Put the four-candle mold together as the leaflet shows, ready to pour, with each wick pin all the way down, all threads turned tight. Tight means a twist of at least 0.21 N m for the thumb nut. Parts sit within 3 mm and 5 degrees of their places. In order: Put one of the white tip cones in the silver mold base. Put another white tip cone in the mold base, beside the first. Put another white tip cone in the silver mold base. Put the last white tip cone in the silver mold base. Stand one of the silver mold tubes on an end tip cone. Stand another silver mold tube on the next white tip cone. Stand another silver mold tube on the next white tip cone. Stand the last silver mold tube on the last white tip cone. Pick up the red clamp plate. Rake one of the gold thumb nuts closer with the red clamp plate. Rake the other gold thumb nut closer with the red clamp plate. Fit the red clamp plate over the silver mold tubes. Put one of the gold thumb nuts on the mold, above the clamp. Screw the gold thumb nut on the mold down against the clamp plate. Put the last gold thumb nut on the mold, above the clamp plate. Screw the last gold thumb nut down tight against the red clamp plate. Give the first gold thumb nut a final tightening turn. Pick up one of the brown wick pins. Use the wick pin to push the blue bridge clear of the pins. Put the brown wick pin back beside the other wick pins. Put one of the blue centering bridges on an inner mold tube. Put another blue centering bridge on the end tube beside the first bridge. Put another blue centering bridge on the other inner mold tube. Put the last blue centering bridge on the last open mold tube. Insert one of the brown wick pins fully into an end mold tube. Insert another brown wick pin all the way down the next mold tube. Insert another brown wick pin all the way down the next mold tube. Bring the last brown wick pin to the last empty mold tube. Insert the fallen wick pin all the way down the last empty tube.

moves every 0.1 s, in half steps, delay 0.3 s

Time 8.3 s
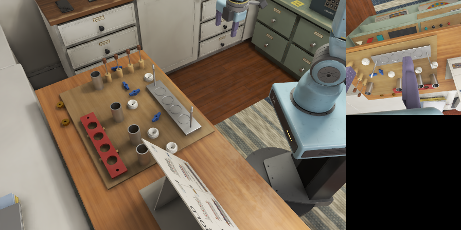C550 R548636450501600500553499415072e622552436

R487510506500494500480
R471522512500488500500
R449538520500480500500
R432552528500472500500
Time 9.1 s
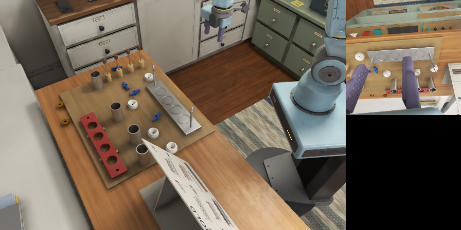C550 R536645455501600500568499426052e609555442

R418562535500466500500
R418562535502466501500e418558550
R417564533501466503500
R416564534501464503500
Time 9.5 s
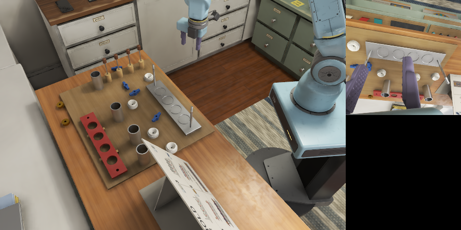C550 R518660462501600499585499447052e589563452

R418562535502466501500
R418562535502466501500
R416564534500466500500
R418564531499466502500
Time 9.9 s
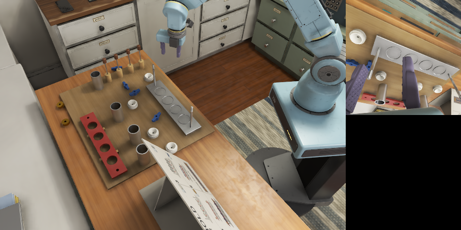C550 R500674469501600500596499471052e571577462

R428568527501470503500
R442572524502476501500
R467560515500486500500
R488542504
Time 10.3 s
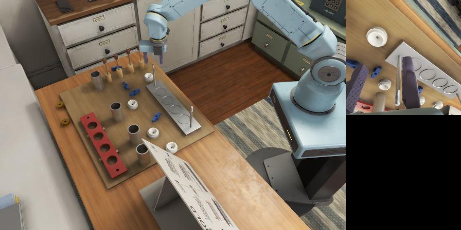C550 R484686475501600500600499493052e556596469

R497520501501498503500
hold
hold
hold
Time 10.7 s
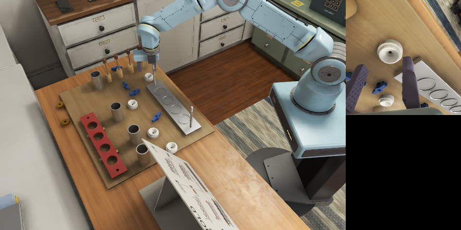C550 R476700479501600500600499504052e548610471

R500510496
R502520494500502500500
R500528496
R499530497
R498528499
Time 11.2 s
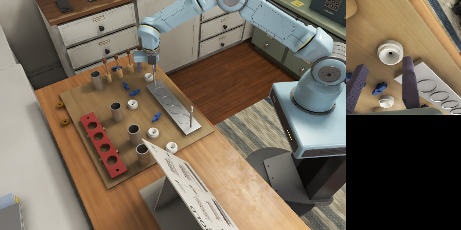C550 R476701478500600500600500505052e548611471

R498522499
R497512501
hold
hold
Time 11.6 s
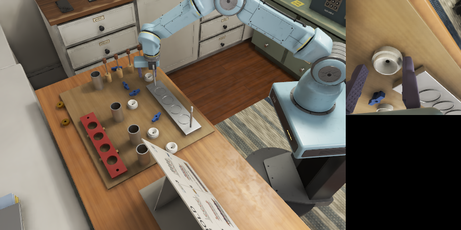C550 R476707477500600500600500504052e546614471

R500500500500500500481
hold
hold
hold
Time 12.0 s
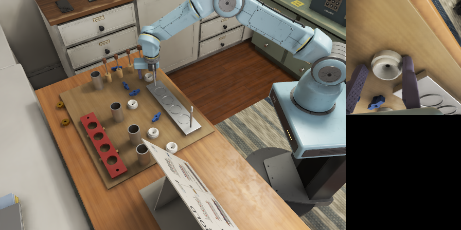C550 R475709478500600500600500504052e546616471

hold
hold
hold
R500500500500500500490
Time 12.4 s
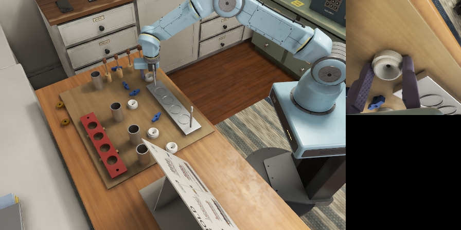C550 R475709478500600500600500504041e546616471

hold
hold
hold
hold
R500484500
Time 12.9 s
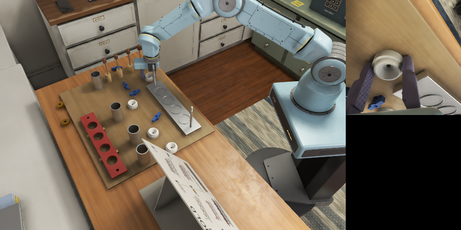C550 R475709478500600500600500504040e546616471

R500462500
R500434500
R501414498
R505398492500496500500
R512398481500494500500
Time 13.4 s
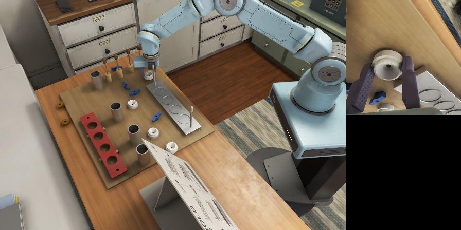C550 R475706478500600500600500504040e547613471

R522404466501490498500
R530418450501484498500
R539432432500478500500
R544454424500474500500
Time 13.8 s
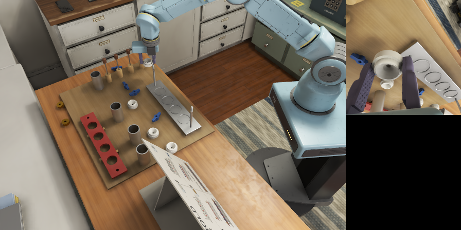C550 R477684476499600500600501506040e552601468

R539504432500478500500
R529554447498482499500
R516588472498490499500
R505600489
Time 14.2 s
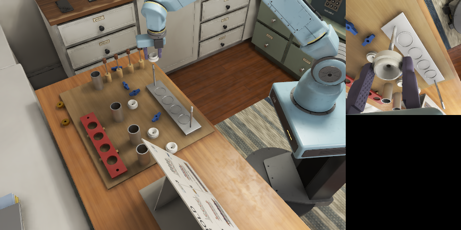C550 R485669462499600501598501522040e561587462

R499602497500500500500
R499596502
R500572500
R500544500
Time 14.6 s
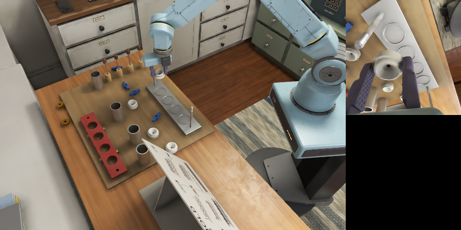C550 R489686455500600500595500530040e558590461

R500520500
hold
hold
hold
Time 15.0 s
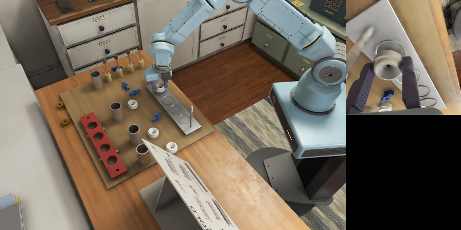C550 R489701455500600500595500530040e552598462

R502506501
R502512501497500501500
R502514501
R502512501500500500510
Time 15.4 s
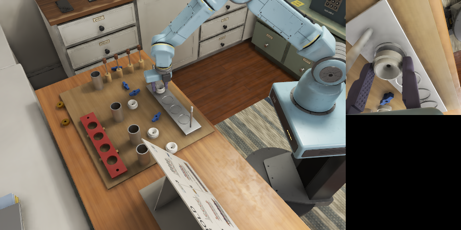C550 R489703455500600500595500530040e552599462

R501506498500500500508
R500502500
hold
R500500500
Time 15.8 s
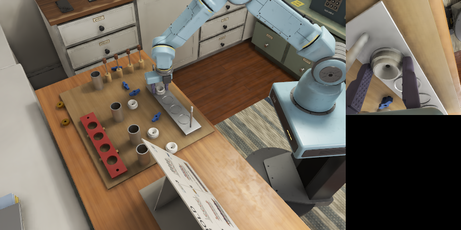C550 R489705455500600499595501530044e551600463

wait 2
R502496501
R502490501
R503470499
R496452495500500500504
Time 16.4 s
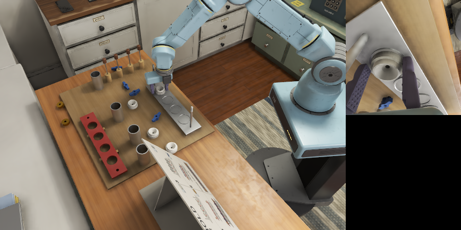C550 R489706455500600499595501530049e551600463

R462458478
R425478457
R410492445501498498500
R411494446
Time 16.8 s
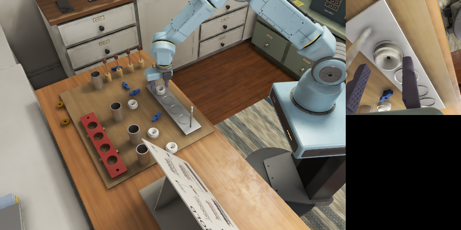C550 R489699455499600499595501530049e553597463

R417508452
R429524459502500501500
R457532475
R485532490
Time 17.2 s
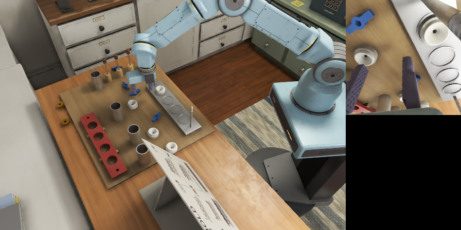C550 R471696444500600499595500531053e544607454

R497522501
hold
hold
hold
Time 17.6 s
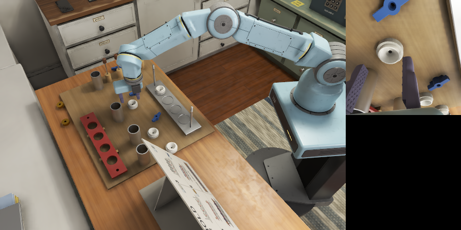C550 R461702438500600500595500531053e537620447

R502510501
R503522502
R502528501
R497524501
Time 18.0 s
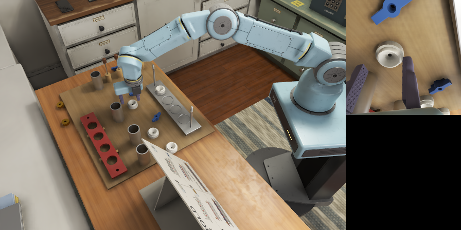C550 R461703438500600500595500531053e537621447

R498514499
hold
hold
R500500500500500500480
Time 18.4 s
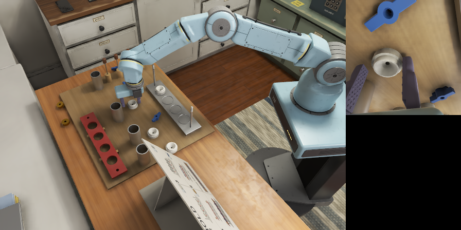C550 R462708438500600500595500531053e536624448

hold
hold
hold
hold
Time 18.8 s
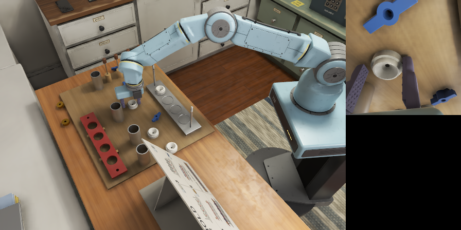C550 R462709438500600500595500531052e536624447

hold
hold
R500500500500500500490
hold
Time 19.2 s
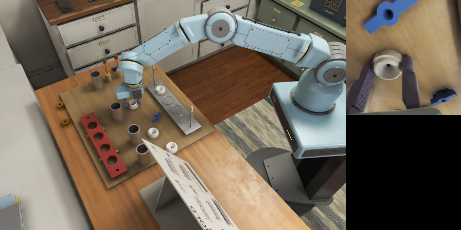C550 R462709438500600500595500531040e536624447

hold
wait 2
R500484500
R504466500
R528452504500494500500
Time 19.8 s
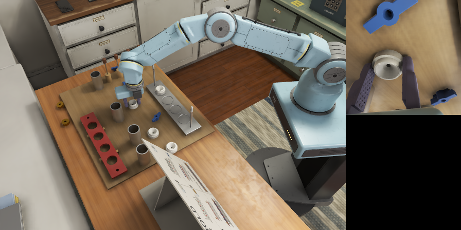C550 R462709438500600500595500531040e536624448

R557448508498488499500
R581450514498482499500
R596460514500480500500
R601466512501480498500
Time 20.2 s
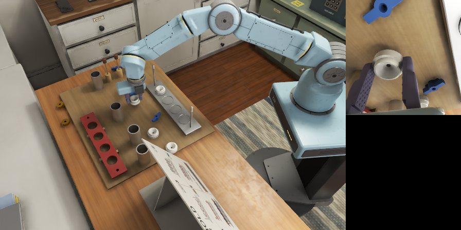C550 R466701439500600500594500534040e539618448

R598476513499480497500
R580514513498482499500e537464531
R557550508498488499500
R531556503499494497500
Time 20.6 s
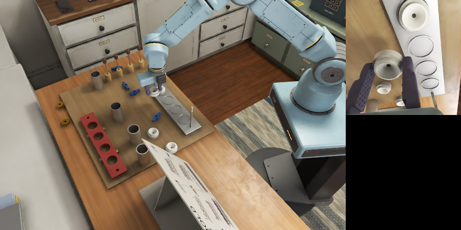C550 R486692442500600500588500547040e551596455

R509540501
R500522500
hold
hold
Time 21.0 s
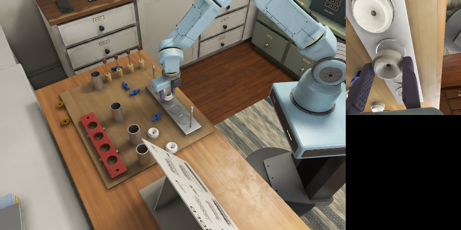C550 R496700443501600499584500554040e555593460

hold
R499504502501500503500
R500510500500498504500
R502512501
R502512501501500503510
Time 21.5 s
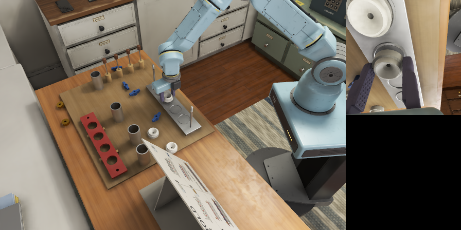C550 R496703443501600499584500554040e554595460

R502506501502500501509
R500502500500500500500
hold
R500500500
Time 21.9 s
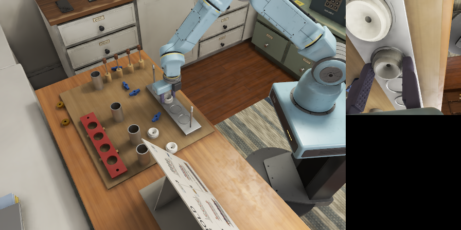C550 R497705444499600499584502555040e553595460

hold
hold
hold
R502496501
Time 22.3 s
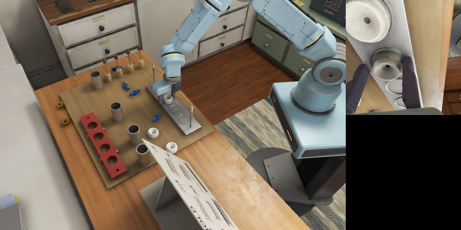C550 R497706444498600499584502554049e553596460

R502488501
R502470501500498500500
R499456494500492500503
R490466475501480498500
R479486451501468498500
